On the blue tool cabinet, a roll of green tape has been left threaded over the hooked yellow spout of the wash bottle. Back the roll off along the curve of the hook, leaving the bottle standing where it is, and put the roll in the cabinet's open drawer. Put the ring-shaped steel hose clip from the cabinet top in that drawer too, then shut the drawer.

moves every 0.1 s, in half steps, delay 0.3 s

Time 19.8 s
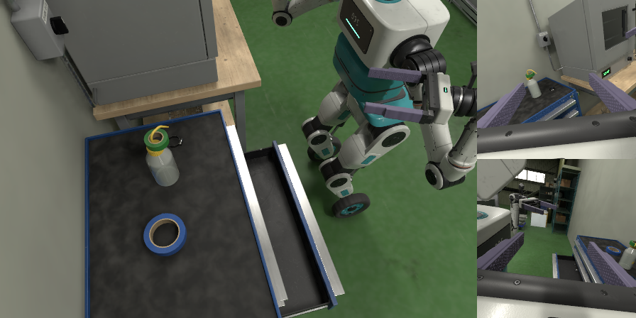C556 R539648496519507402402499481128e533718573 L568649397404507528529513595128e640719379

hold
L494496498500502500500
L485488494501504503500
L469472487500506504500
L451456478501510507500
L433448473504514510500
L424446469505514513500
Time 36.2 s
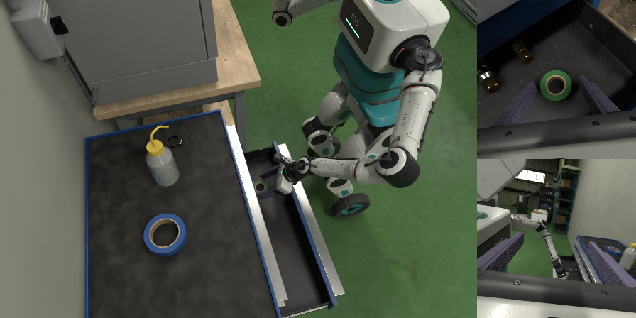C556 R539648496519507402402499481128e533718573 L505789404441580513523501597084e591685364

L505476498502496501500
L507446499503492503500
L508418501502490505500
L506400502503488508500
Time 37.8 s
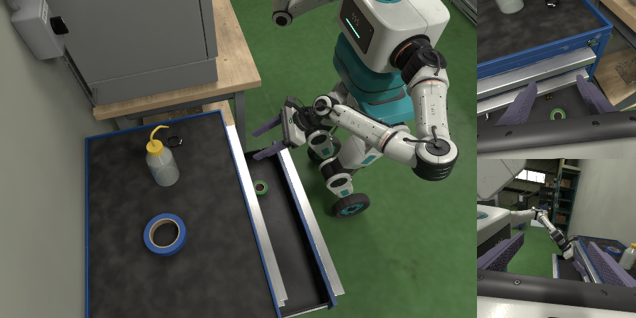C556 R539648496519507402402499481128e533718573 L499722409425566497494498600080e603665358

L402458501499496508500
L397472499500498506500
L396482496498498506500
L393488497500496506500
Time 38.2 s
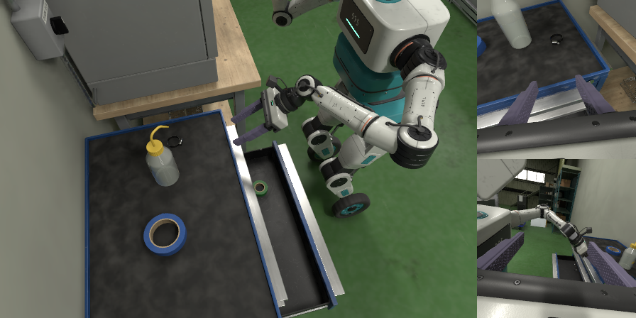C556 R539648496519507402402499481128e533718573 L479706411421560492490500599076e587658364

L396492496500496506500e436498545
L409496495e446500543
L426498496500498504500e457504536
L450502497
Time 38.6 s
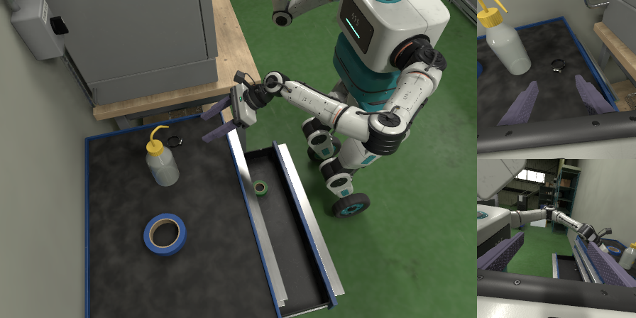C556 R539648496519507402402499481128e533718573 L456703410419558489487500599076e571657374

L468502498498500504500
L486500498
hold
hold
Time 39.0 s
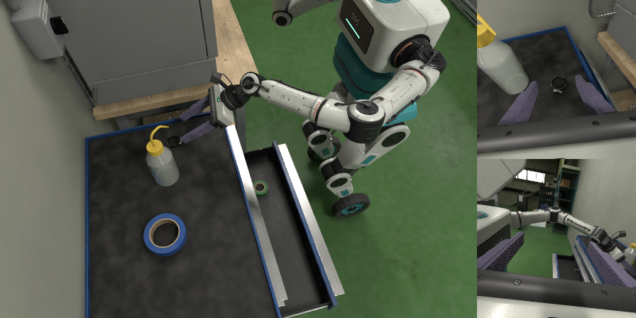C556 R539648496519507402402499481128e533718573 L444702410418556489486500599076e564658380

hold
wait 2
L492510499
L484520498
L474534500
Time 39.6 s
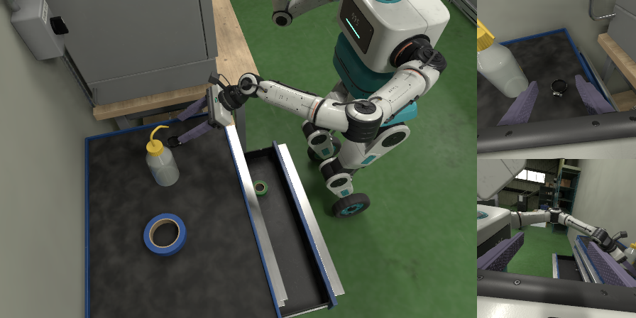C556 R539648496519507402402499481128e533718573 L443702409418556489486500599076e564658380

L466542499
L467546497
L469538496
L479526498
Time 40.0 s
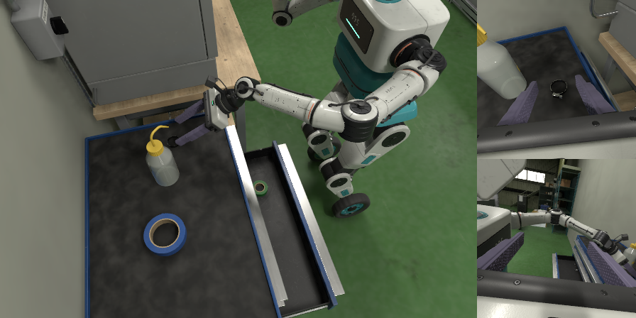C556 R539648496519507402402499481128e533718573 L440706409418556489486500599076e562661382

L487516499
hold
hold
L500500500500500500460
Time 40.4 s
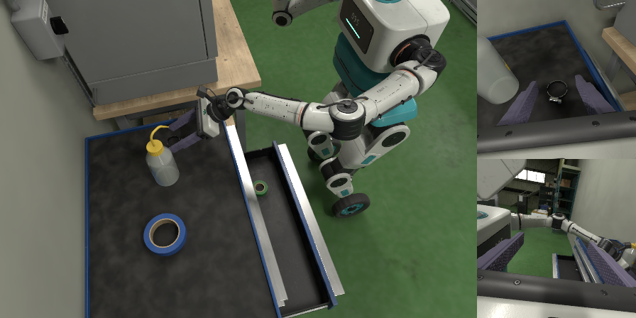C556 R539648496519507402402499481128e533718573 L433715409418556489486500599076e557666388

L500500500500500500460
L500500500500500500460
hold
hold
L500500500500500500460
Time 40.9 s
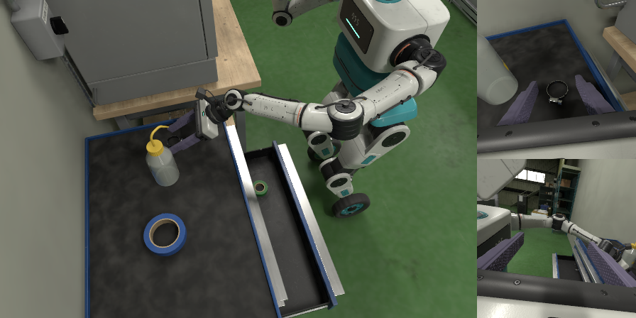C556 R539648496519507402402499481128e533718573 L433716408418556489486500599076e557666388

L500500500500500500490
L500500500500500500490
L500500500500500500490
hold
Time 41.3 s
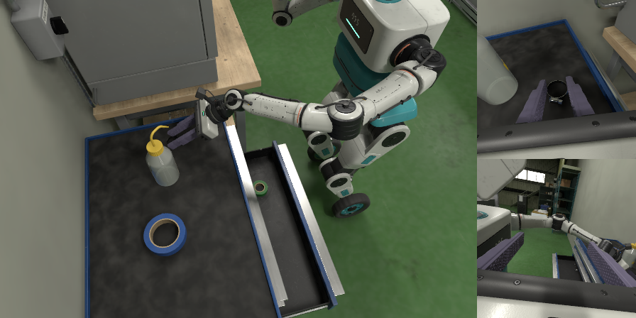C556 R539648496519507402402499481128e533718573 L433716408418556489486500599040e557666388

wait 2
L502488501
L511474500
L534456501
L558448502501498498500
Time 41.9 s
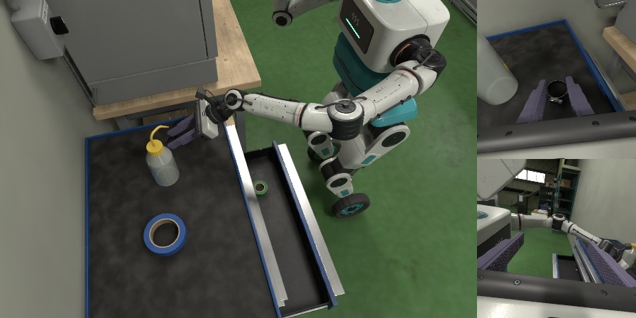C556 R539648496519507402402499481128e533718573 L433716408418556489486500599039e557666387

L582454501502498496500
L597468501502498494500e558470448
L604482499e564476449
L607492498502498494500
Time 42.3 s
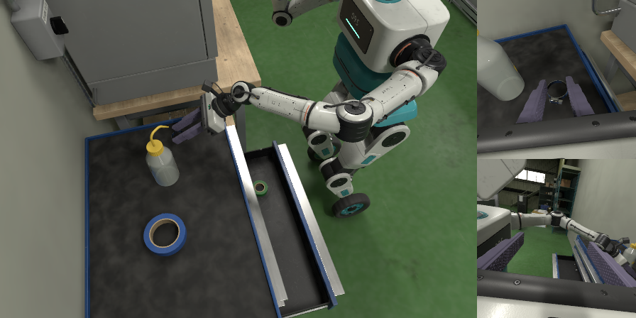C556 R539648496519507402402499481128e533718573 L442706409418556488485500599039e565660379

L608504495502498494500
L607514492500498494500
L605528491500498494500
L600540487502496494500
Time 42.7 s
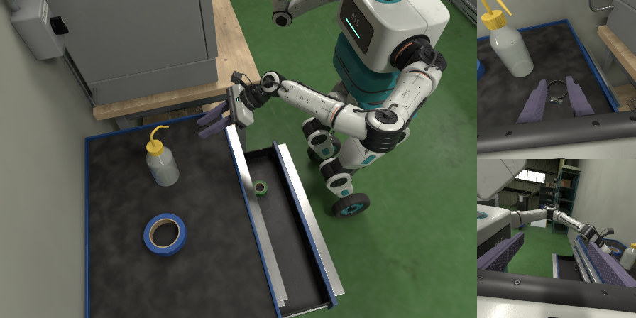C556 R539648496519507402402499481128e533718573 L465702409420558488484499599039e579657368

L592556481503496493500
L584570480501498492500
L572582478501498492500
L560588475500498494500
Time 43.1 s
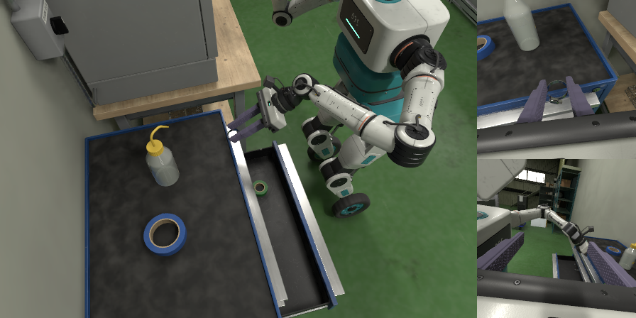C556 R539648496519507402402499481128e533718573 L485707407421560487483499598039e591659362

L548594472500498494500
L542598472501498492500e528522494
L536600471501498492500
L529600471503498493500
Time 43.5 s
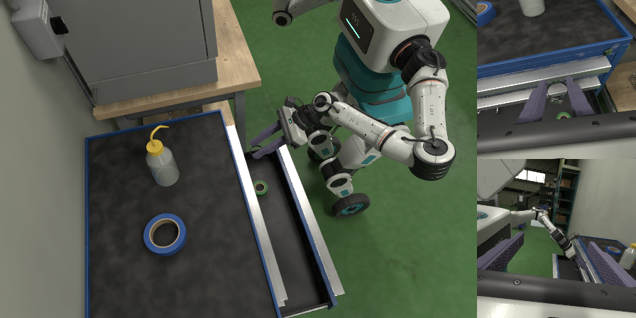C556 R539648496519507402402499481128e533718573 L501724402425564486481499598039e603667358

L527602470504498491500
L524602469502498490500
L521602470501498492500
L516604472502498490500
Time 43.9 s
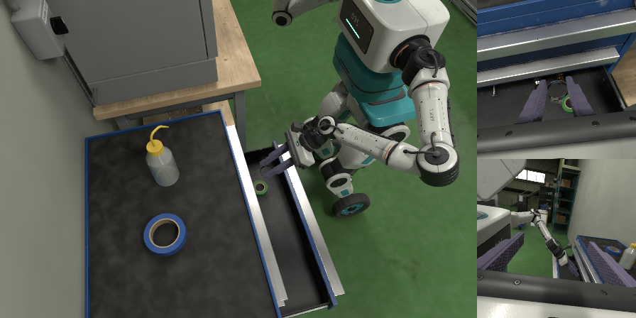C556 R539648496519507402402499481128e533718573 L510749394429569486479498598039e609674357

L511600474502498490500
L506594479501498492500e468528511
L503578486500498494500
L499556491500498494500
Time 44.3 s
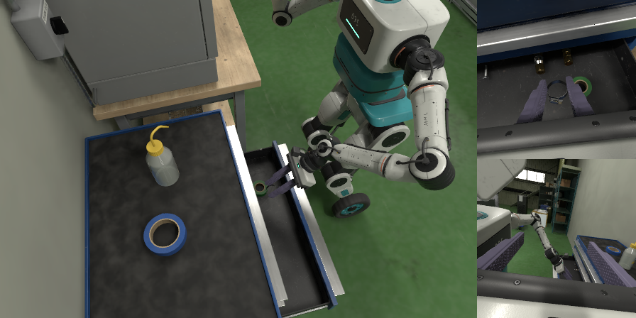C556 R539648496519507402402499481128e533718573 L513769388434574486478499598039e607679358

L498534495
L498518499500500500524
hold
hold
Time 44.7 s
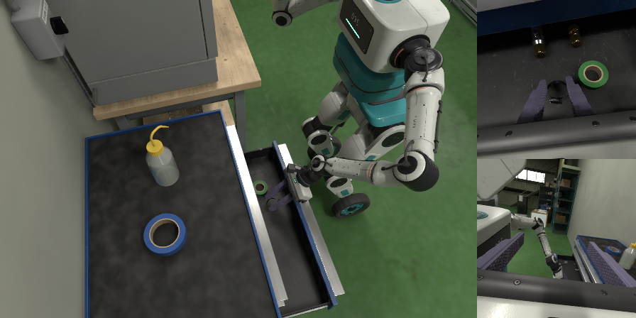C556 R539648496519507402402499481128e533718573 L514786385438577486477499597039e600684360

hold
hold
hold
hold
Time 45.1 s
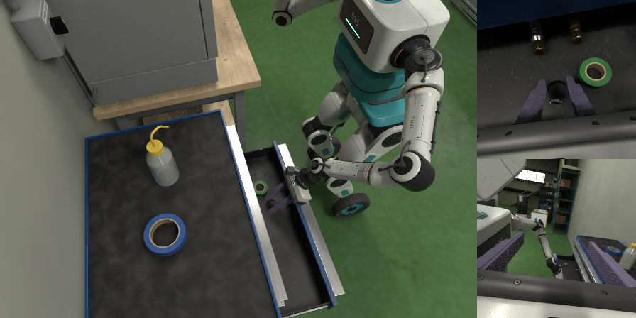C556 R539648496519507402402499481128e533718573 L514789385438577486477499597053e599686361

hold
L502492501
L504478500500500500493
L503452497499498502500
L499428493500496506465
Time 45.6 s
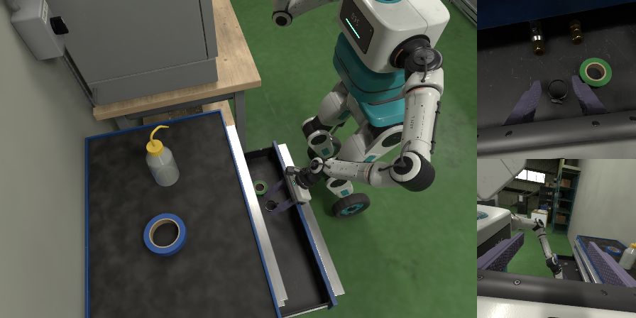C556 R539648496519507402402499481128e533718573 L514788385438577486477499597063e600685361

L489412489498496510500
L489410485497496514464
L521424487497494514500
L559444494497494514500
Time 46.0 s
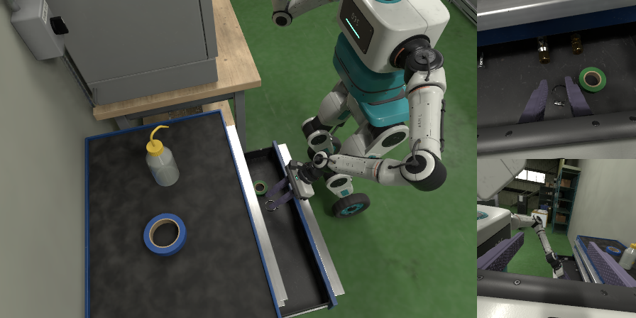C556 R539648496519507402402499481128e533718573 L513773384435574484475499597028e606679358

L582470501495494511500
L591492505497496507500
L595506506498496506500
L597516507
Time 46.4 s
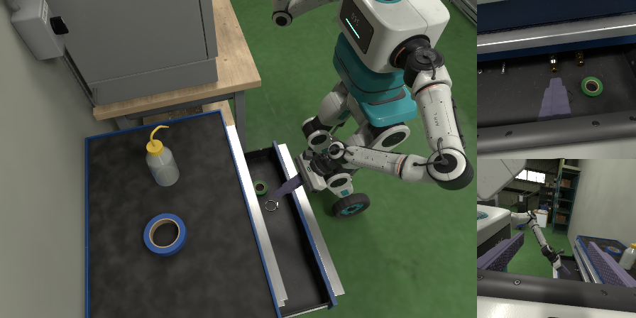C556 R539648496519507402402499481128e533718573 L524761382429567479470499596000e621676357

L591530505498496504500
L582542501
L562556495499496502500
L542564491
